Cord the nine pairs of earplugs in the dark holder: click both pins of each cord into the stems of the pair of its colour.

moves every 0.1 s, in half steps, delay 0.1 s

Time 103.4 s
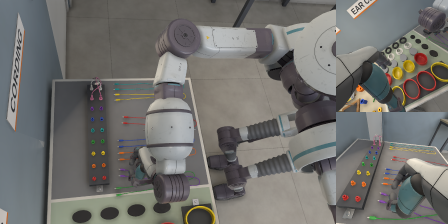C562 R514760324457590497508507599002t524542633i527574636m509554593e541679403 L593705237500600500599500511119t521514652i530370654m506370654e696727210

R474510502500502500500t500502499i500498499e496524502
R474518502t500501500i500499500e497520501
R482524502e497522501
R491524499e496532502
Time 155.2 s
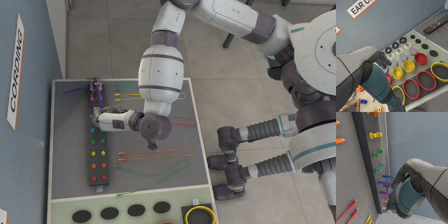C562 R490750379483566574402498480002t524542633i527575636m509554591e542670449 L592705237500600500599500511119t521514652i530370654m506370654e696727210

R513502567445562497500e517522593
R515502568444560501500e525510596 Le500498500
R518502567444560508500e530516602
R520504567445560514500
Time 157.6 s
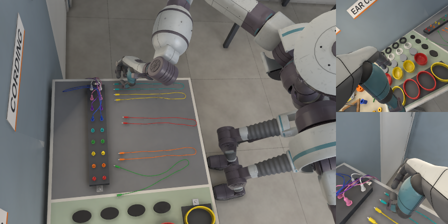C562 R498763416460591485465500594002t524542633i527575636m509554593e564696503 L593705237500600500599500511119t521514652i530370654m506370654e696727210

R491526499
R497524501
R500516500t500502500i500498500
R501512498t500505500i500495500
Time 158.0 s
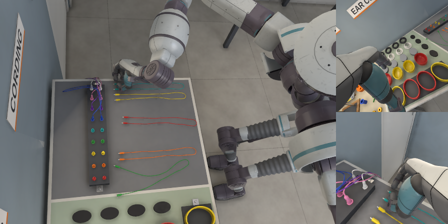C562 R497767415460591485465500594002t524542633i527575636m509554593e564698503 L592705237500600500599500511119t521514652i530370654m506370654e696727210

Ri500495500
R502504501t500504500i500495500
Rt500503500i501495500
Rt500503500i501495500
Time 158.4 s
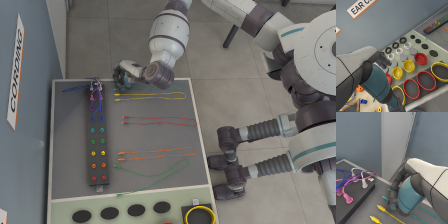C562 R497768415460590485465500594000t525547633i527569636m509554593e564698503 L593705237500600500599500511119t521514652i530370654m506370654e696727210

Rt499499500i500499499
Rt500501499i500498498m500500498
Rt500502498i500497497m500499496
R500502500t500503499
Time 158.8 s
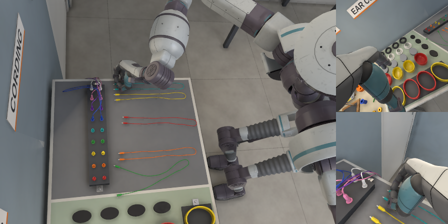C562 R497768415460590485465500594000t525547633i527568635m509554591e564698503 L593705237500600500599500511119t521514652i530370654m506370654e696727210

R500492500t500504499m500500496
R498480499i501496498m500500496
R496464495502494497500t501505498i501495498m500500496
R493452488504488491500t501503499i501497499m500500496e498464496
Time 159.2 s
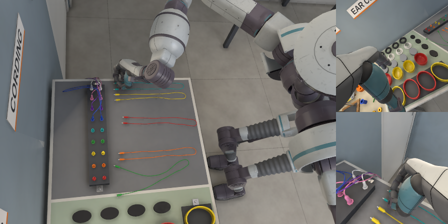C562 R497764415461591485464500593000t524547633i528568635m509554586e564697503 L592705237500600500599500511119t521514652i530370654m506370654e696727210

R488442475509478479500m500500496
R483440460514466471500
R477446448523454465500m500501497
R474454442528448461500
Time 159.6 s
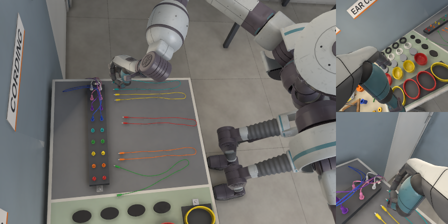C562 R494753408482598488443499582000t524547633i528568636m509554582e560687497 L593705237500600500599500511119t521514652i530370654m506370654e696727210

R472464433536444461500
R471474428542440463500
R472486423547438466500t501504498i500496498m500501499
R473492422549438473500t501505497i500495497
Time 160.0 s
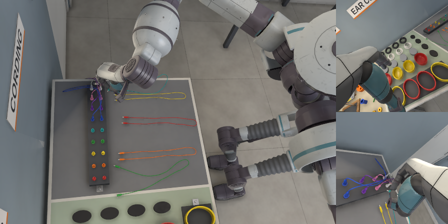C562 R489747394509598516414500552000t524547633i528568636m509555580e550677478 L592705237500600500599500511119t521514652i530370654m506370654e696727210

R475496423552438480500t501506497m500501499e463458383
R477498422554436484500i501494497m500500499e469460381
R479500423556436492500t501507496i501493496e476462381
R482504423557438497500
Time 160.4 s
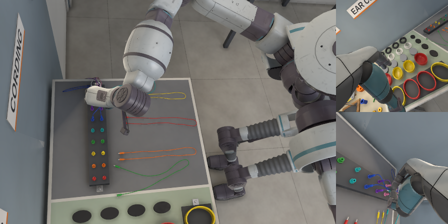C562 R484746380505582556400500509000t524547633i527568636m509556579e543669453 L593705237500600500599500511119t521514652i530370654m506370654e697727210

R484504427554440505500
R486506431552440508500t502508496
R488506439547446512500
R491508446540452515500
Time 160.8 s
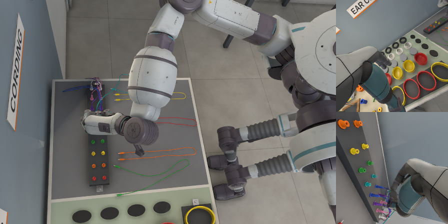C562 R480746366474555579405501468000t524547633i527568636m509556579e542664432 L593705237500600500599500511119t521514652i530370654m506370654e697727210

R493518457530460516500
R495530468521470512500
R496536485512482508500
R498534496t501505498i501495498m500500499
